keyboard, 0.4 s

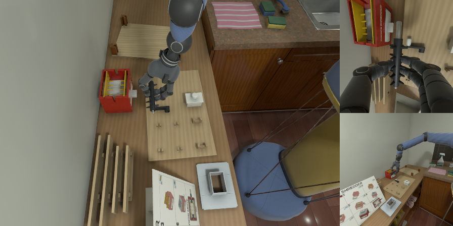R -57 660 479, -35 93 -5, 93 36 7, 15, tips 0 -17 176, 15 20 178, -15 20 177. Base. Camera 843, 2 86 51, 100 -2 0

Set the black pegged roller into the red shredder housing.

> a96 r10 w55 i2 e1 l13 x15
